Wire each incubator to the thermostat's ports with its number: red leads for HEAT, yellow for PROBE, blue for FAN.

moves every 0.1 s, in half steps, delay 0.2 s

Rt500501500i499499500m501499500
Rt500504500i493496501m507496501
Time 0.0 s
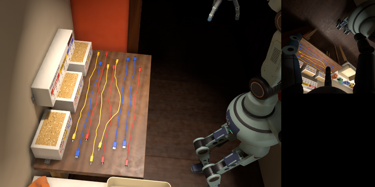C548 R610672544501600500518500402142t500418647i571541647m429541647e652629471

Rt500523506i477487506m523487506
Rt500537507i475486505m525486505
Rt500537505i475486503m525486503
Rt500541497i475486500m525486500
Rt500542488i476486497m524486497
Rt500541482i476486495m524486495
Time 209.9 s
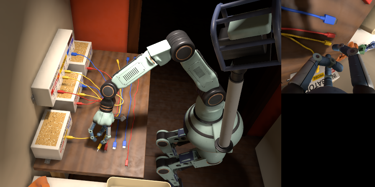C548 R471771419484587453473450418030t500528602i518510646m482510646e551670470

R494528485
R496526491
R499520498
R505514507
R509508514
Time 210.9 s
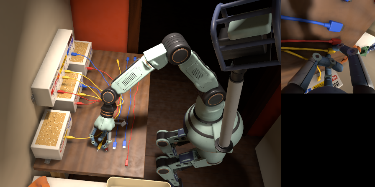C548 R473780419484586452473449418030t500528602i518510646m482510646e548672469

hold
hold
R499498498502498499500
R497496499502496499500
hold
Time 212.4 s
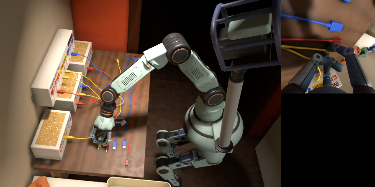C548 R472779419485587453474450417017t500528602i511500642m489500642e548672469

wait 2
R500486500
R502472499
R512458504
R526452512499504498500
R553462523499508498500
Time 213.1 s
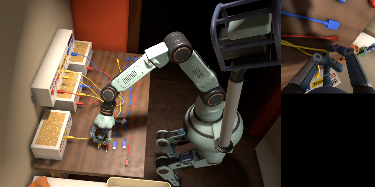C548 R473774419485587453474450417017t500528601i511500642m489500642e551669470

R581476534500512500500
R592480540500514500500
R593480544499514498500
R585476549501514497500
R577470559502518499500
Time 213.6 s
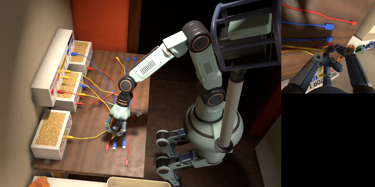C548 R494766428480586454465450421017t500528601i511500642m489500642e572658477

R568462567502526499500
R559456572499530498500
R547452574499532498500
R538448580501534497500
R526446582501534497500
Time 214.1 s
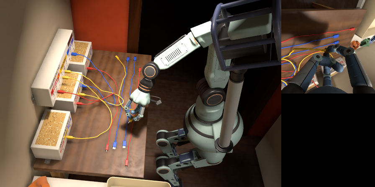C548 R511755447469586460447449432017t500528601i511500642m489500642e601651483

R512442583502534499500
R497440582502534499500
R483440579501534497500
R469440576501534497500
R457442574502534499500
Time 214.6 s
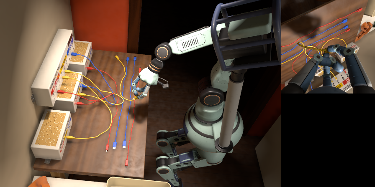C548 R513740469459586471428450453017t500528601i511500642m489500642e619652478

R450444572502532499500
R444448568502532499500
R434456563500532500500
R426464560501530502500
R417472552503528501500
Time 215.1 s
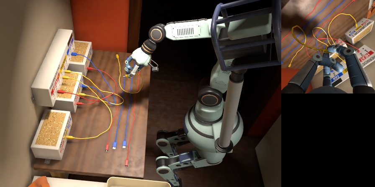C548 R498725488453587485416451476017t500528601i511500642m489500642e610651475

R411480546500526500500
R406490540500524500500
R406496535501522502500
R404498529501520502500
R403502526501516502500
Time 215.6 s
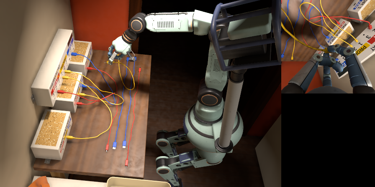C548 R474720500451587497413451497017t500528601i511500642m489500642e588653481

R404506519501512502500
R405508514501508502500
R408512511501506502500
R415516508501504502500
R436516505
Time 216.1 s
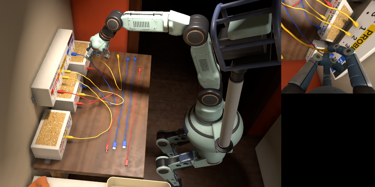C548 R448722506451587502413451506017t500528601i511500642m489500642e563662486

R458514503
R479506501
R494502500
hold
hold
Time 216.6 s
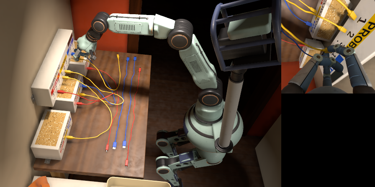C548 R437725506451587503413451507017t500528601i511500642m489500642e554667488

hold
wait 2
R495510491501502502500
R491520482500502506500
R486530475501500508500
R486534473501500508500
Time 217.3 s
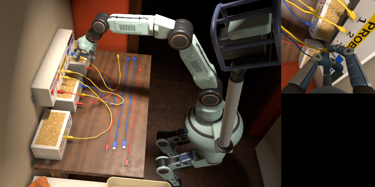C548 R437726505449586504414449507017t500528602i511500642m489500642e554667487

R485526482
R488514492
R491506499
R494500502
R494500502
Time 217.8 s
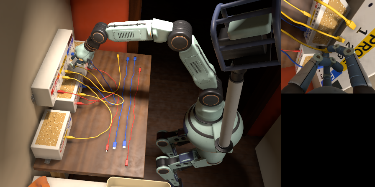C548 R433733500446584504416445507017t500528601i511500642m489500642e552668486

R494500500
R494500500
R494500500
R494500502501500502500
hold
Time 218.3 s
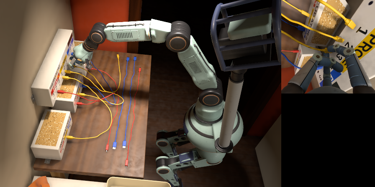C548 R432733501446584504416446507017t500528602i511500642m489500642e551669486

hold
hold
hold
R494502502501498502500
R493502503500496504500
R488502502
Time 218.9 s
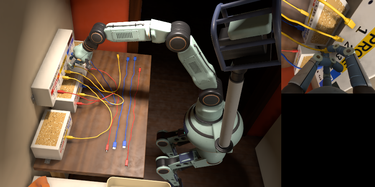C548 R431732501445583504417445506017t500528601i511500642m489500642e551669486

R485502501
R484502502
R484502502
R484502502
R481502501
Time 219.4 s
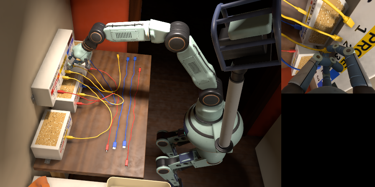C548 R429732501444582503418443505017t500528602i511497640m489497640e550670487

hold
hold
hold
R498506501
R506506500
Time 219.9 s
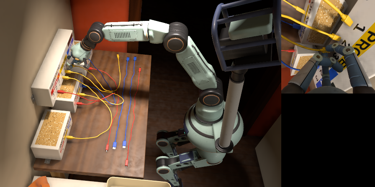C548 R428732501444583503418444505019t500528601i511494639m489494639e549671487

hold
R500502500
hold
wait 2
Ri510506499m490506499
hold
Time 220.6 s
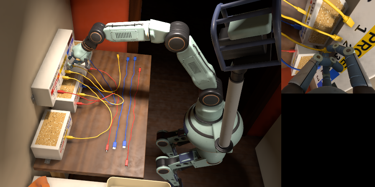C548 R429732501443582503418443505017t500528601i511497641m489497641e550670487

Rt500500501i510506498m490506498
Ri512508502m488508502
Ri503506505m496506505
Ri497504505m503504505
Ri494502504m506502504
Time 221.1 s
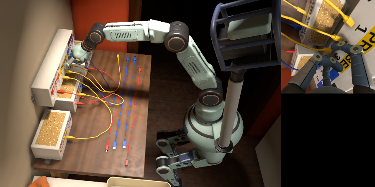C548 R429733501443582503418443505036t500528602i524507641m476507641e550670487

Ri495502503m504502503
hold
Rm501501501
hold
hold
R506496498
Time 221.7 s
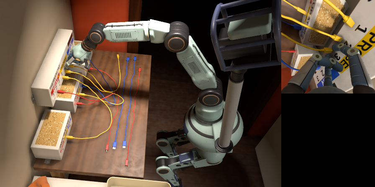C548 R429733501443582503418443505031t500528603i518510646m482510646e550670487

R514494497501500502500
R527500498503502507500
R535508497504504509500
R531510497
R518508497501502502500
R509506501
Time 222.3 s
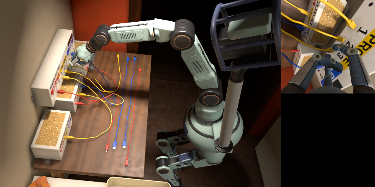C548 R435733500440579505421439506031t500528602i518510646m482510646e558665485

hold
hold
hold
Ri488493499m511494500
hold
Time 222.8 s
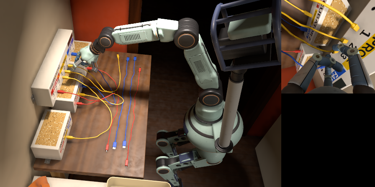C548 R437734500439579506421439506031t500528602i518510646m482510646e559664485

Ri489494499m511494499
hold
Ri492496498m507496498
Ri489495496m510495496
Ri486494494m514494494
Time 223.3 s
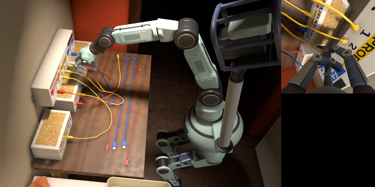C548 R437734500439579506421439506016t500528603i509504647m491505647e559664485

Ri485494491m517494491
Ri483495489m519494488
Rt500500499i484497490m519495488
hold
R502500499
hold
R494500500
R487500500
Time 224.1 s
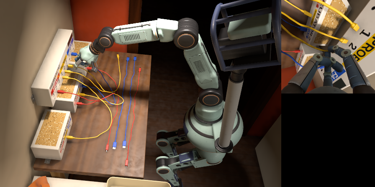C548 R437734500439579506421439506013t500528601i508502647m493503647e559664485

R485500499
R483502500t500500501i495505499m504505499
R481502501i492511500m506510500
R479500501i490515500m508515500
R479500501t500500499i489515500m510516499
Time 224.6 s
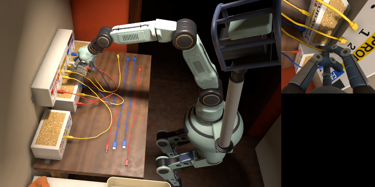C548 R435734500440579506421439506014t500528602i509498645m492498645e556666485

R473500502m511515499
R468500501i489515500
R467500502
hold
hold
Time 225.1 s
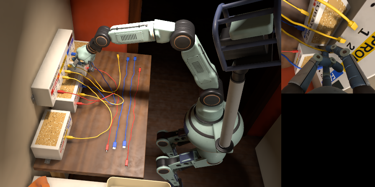C548 R433733500441580506420440506016t500528601i508495644m490496644e554667486

hold
R473502502
R473500502
R467500502
R463500503
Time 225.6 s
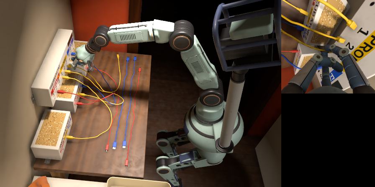C548 R433733500441580506420441506017t500528601i507493644m490494644e554667486

R465502503
Ri496519502m507517503
Rt500500501i499521503m506518504
Ri502522504m504519505
Ri504524506m501521507
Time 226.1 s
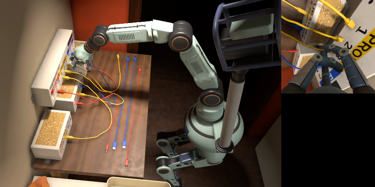C548 R431733501441580506420441506019t500528601i509491643m491491643e552668486

Ri506525508m500522506
R477504500i506525509m498523506
R483504500
R491504499
R502506499t500500499i492512502m509500496
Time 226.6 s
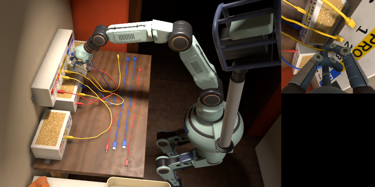C548 R431732501440580506420440506019t500528602i512495644m488504649e553668486

R516502498i487496496m512490492
R514500497i482487491
Rt500500501i482483488
hold
Ri484489490m513495493
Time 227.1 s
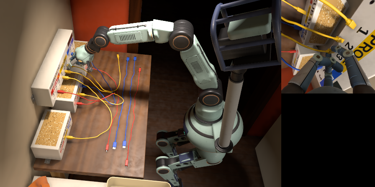C548 R431733500439579506421439506021t500528602i511508649m488507649e554667485

Ri495496495m501501498
Ri502502497m498502498
Ri509507499m496503498
Ri509509500m495502499
Ri511510502m497501501
Rt500500499i503503501
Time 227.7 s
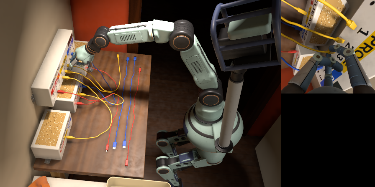C548 R432733500439579506421439506025t500528603i515507646m485510647e555666485

Ri499499500m500499500
Rm500500499
Rt500500501m500500499
hold
hold
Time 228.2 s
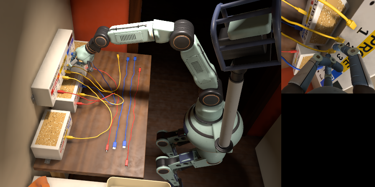C548 R432733500439579506421439506031t500528602i519511647m482510647e555666485

R508486499
R522472500
R543470507500506500500
R562480517499516498500
R578500531499526496500
R588518542499534496500
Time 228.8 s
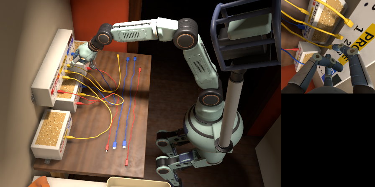C548 R439728502439579508421439509031t500528603i519511647m482510647e563662485

R587524551500536496500
R580522560500538494500
R568520573498540494500
R555516584498538494500
R541512593499538496500
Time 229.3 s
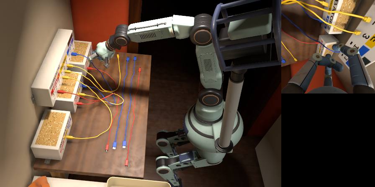C548 R461733516447581525426442534030t500528603i519511647m482510647e576656483

R531510599499538496500
R523508602499536496500
R522508605499538496500
R525518602497538497500
R527530595497538497500
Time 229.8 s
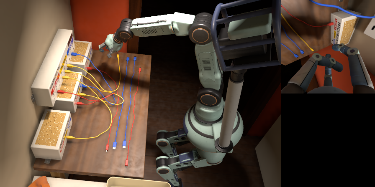C548 R471736542461583539441445559030t500528603i519511647m482510647e572658487

R527546584499538498500
R527562573499538498500
R528576562497538499500
R529586553497536499500
R528590547497534499500
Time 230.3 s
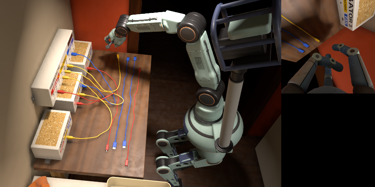C548 R479748566478585547465448578031t500528603i519511647m482510647e562664496

R523586538497530499500
R513568523499518498500
R505548509
R502524499
hold
